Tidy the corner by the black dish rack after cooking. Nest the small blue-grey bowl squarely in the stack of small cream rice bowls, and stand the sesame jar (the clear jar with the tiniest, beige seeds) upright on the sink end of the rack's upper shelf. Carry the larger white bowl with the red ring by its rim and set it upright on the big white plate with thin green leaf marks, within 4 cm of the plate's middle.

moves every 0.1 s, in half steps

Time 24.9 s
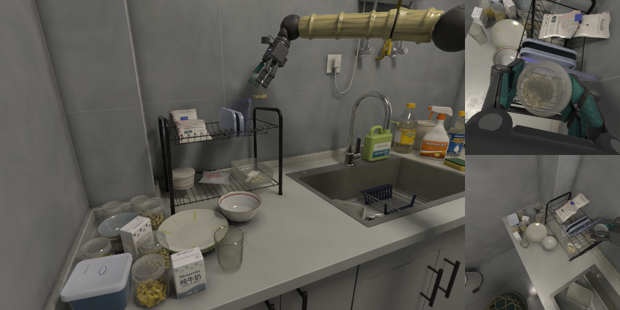C519 R525505483445581480468501595064e652476423

R476504549502496500500e409552489
R485506536502500500500e437536488
R492502519e465520492
hold
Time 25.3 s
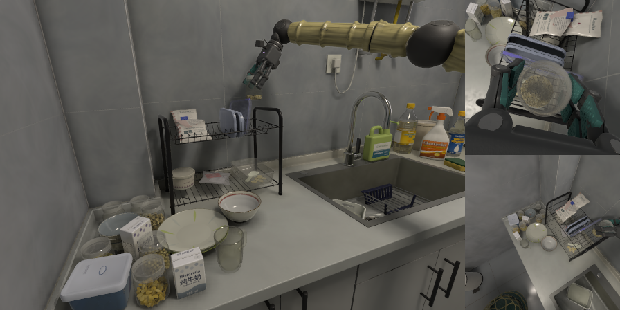C519 R521506492445581479465500594064e637485421

hold
R500496498
hold
hold
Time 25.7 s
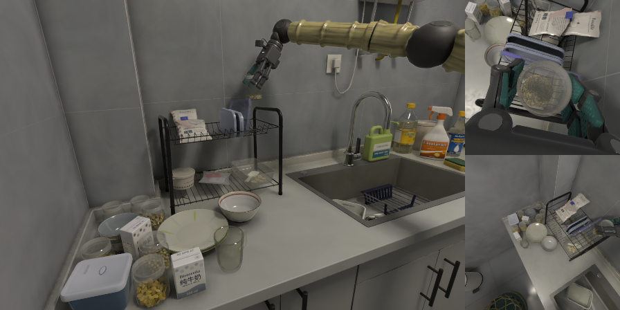C519 R521506492445581480466500594064e636485421

R500516498
R500536498
R502552502
R501560504
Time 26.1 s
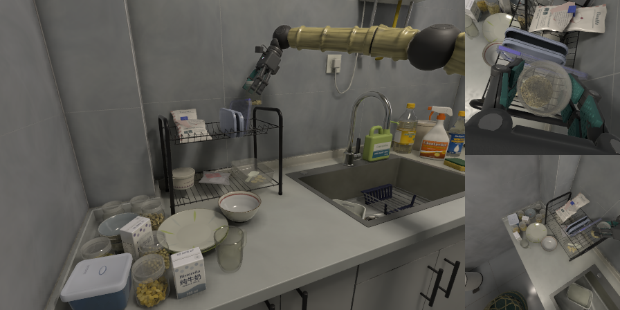C519 R521513492445581480466500594064e640487423

R498562502
R496556500
R495548495
R491542493
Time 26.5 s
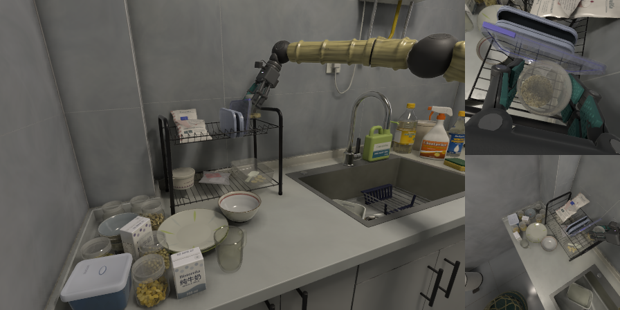C519 R520526492445581480466500594064e643492426

R491538495
R491536495
R493534495
R495528495
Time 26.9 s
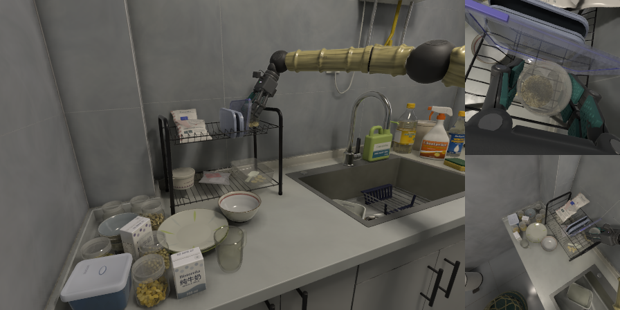C519 R518535491445581480466500594064e643496427

R496520498
R498512498
hold
hold
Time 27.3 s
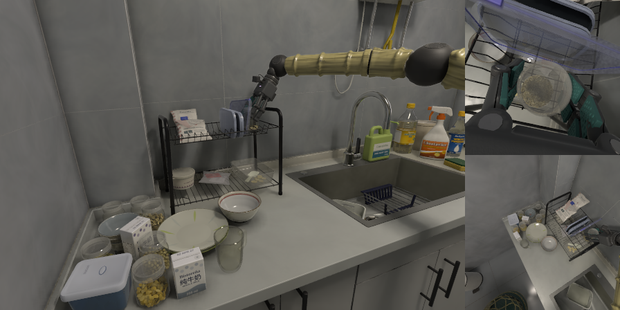C519 R518538491445581480466500594064e643497427

hold
hold
R500500498500500500524
hold
R498500498
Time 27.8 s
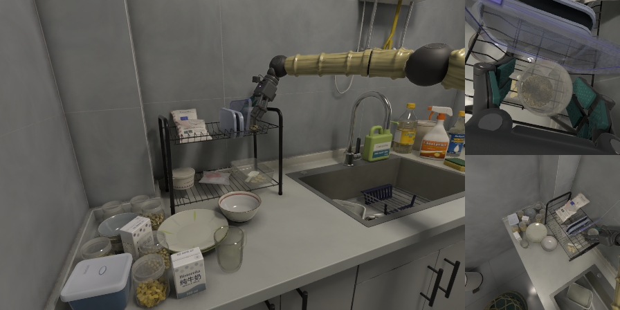C519 R518538491445581480466500594089e643497427

hold
hold
hold
R506480501
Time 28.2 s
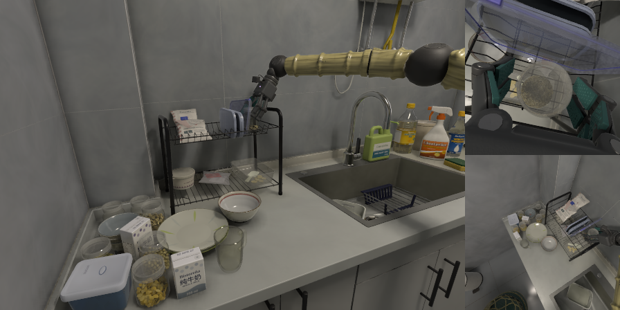C519 R518538491445581480466500594088e643497427

R512458501
R516438502
R516426502
R514414502
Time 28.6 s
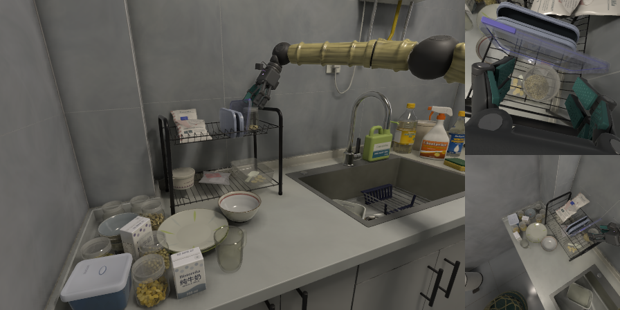C519 R521524492445581480466500594088e644493426

R512404501e482458480
R513398494504502500500e494450481
R512402481508504499471e516446488
R516438468512506497500e559446499
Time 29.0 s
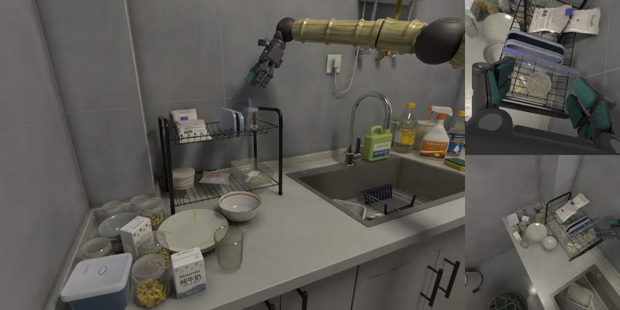C519 R524503490445582484468496595083e643482423

R518474456516508498500e592448509
R520496450518510498500
R519504440522512499500
R521516428527514497500
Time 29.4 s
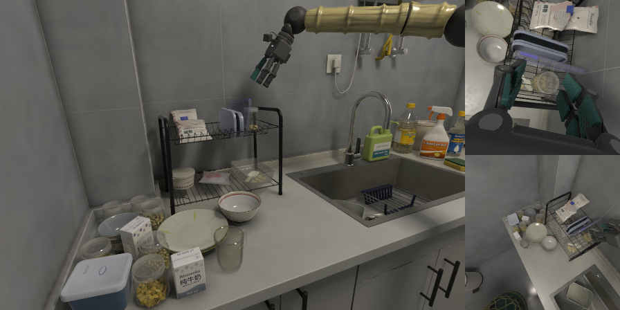C519 R528504479445584503476481595059e664472424

R522524416529514497500
R523530410529514497500
R521540408527514497500
R515548409525512497500
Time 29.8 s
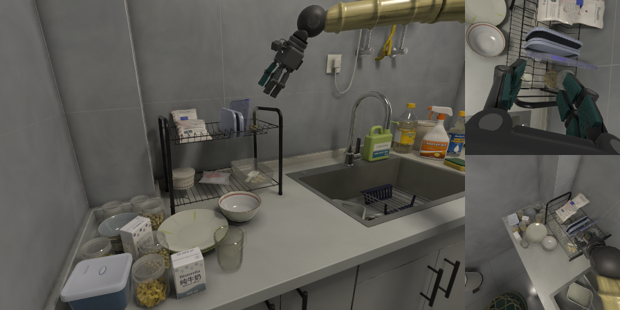C519 R533511460448581527486461591059e679460420

R509556412520510498500
R502560416514506500500
R496568421508502499500
R489574428504498499500
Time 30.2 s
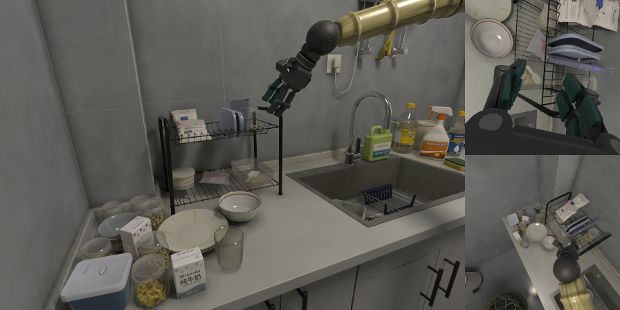C519 R533525442449578537489452587059e680452415

R482580433500496500500
R480582437494494501500
R477584439492492501500
R475582441492490503500
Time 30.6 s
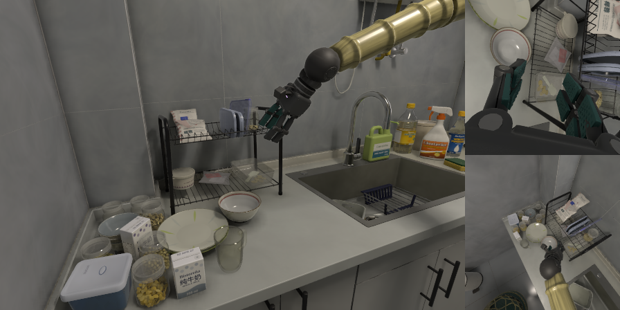C519 R528543428447579532485455588059e672454415

R475584441492490503500
R477582443492490503500
R475582441492490503500
R475584441492490503500
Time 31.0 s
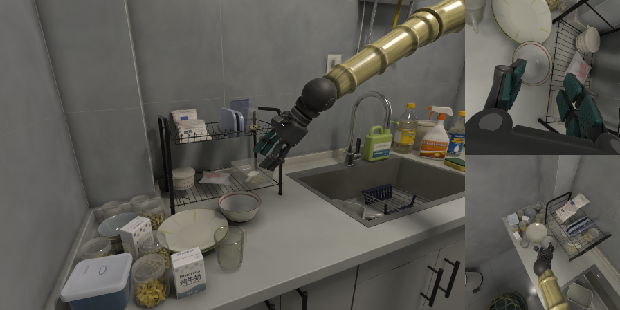C519 R523562415443579523480460589059e662460417

R476584447494492501500
R477586457496494501500
R477584471498494502500
R479578489502498502500
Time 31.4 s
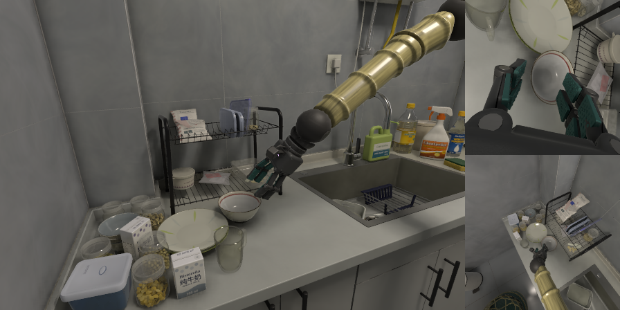C519 R517581407442579519476462589059e651468419

R482562500
R488540501502500500500
R496520500502500500500
R500506500
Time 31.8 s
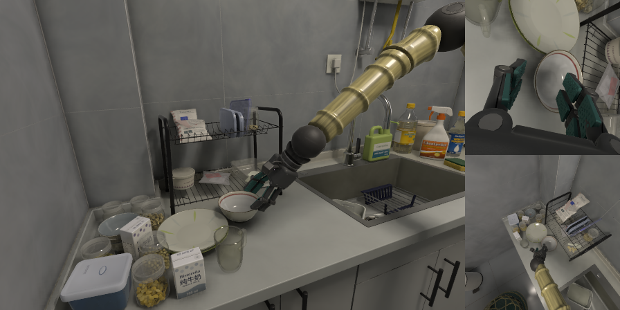C519 R515589408442579520477460589059e645475420

hold
hold
hold
hold
R494516499500500500482
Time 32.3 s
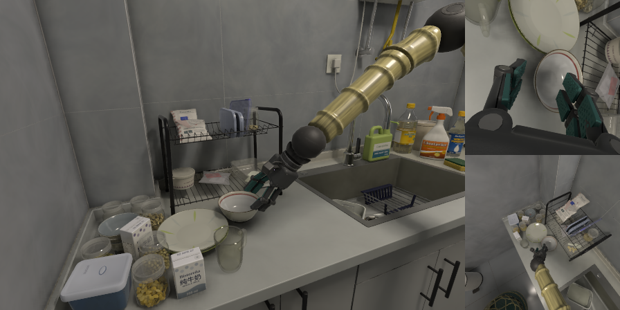C519 R515589408442579520477460589059e645475420

R488534503
R481546506
R477546507
R477540505
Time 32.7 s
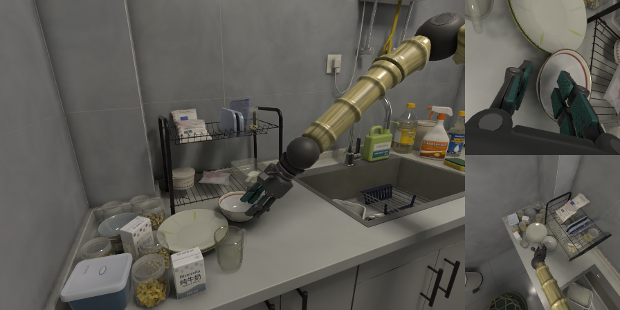C519 R511598409442579520477461589041e640481421

R477532505
R481526506
R485518504
R492510501
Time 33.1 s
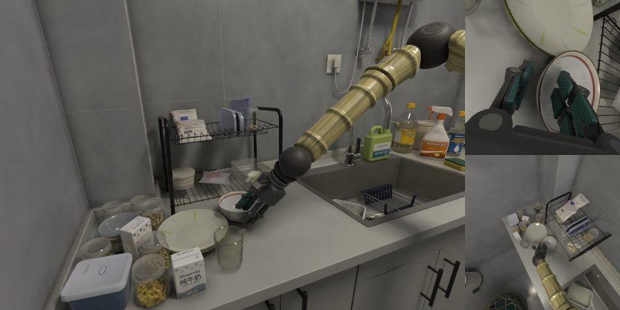C519 R507604411442579520477460589041e635486420

hold
hold
hold
R500498500500500500460
R500498500500500500460
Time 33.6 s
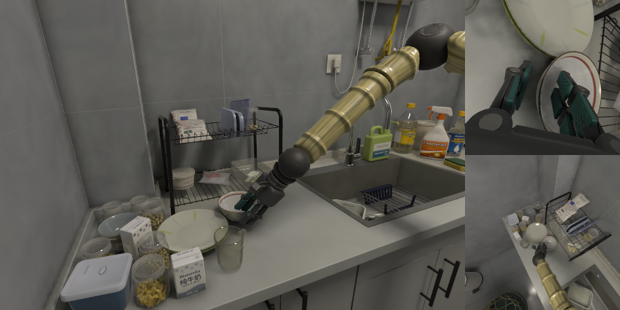C519 R507604411442579520477460589041e634486420

R500498500500500500460
R500500498500500500470
hold
hold
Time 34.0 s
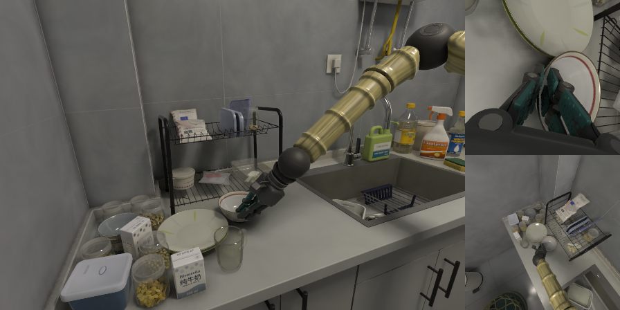C519 R507604411442579520477460589008e635486420

R500498498
R498482498
R494464497
R478446485502504500500e490472485
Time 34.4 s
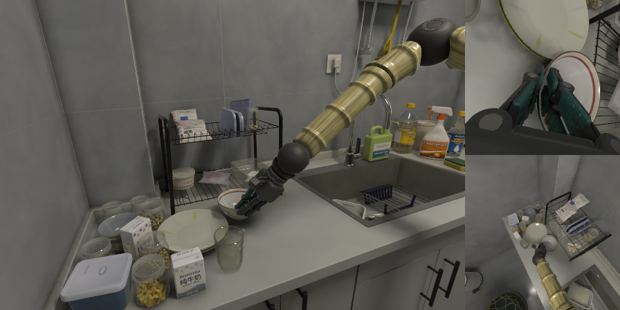C519 R506599410442579520477461589008e635483419

R457438471502508500500
R438440460502508500500
R429450455502510500500
R423466452502512500500
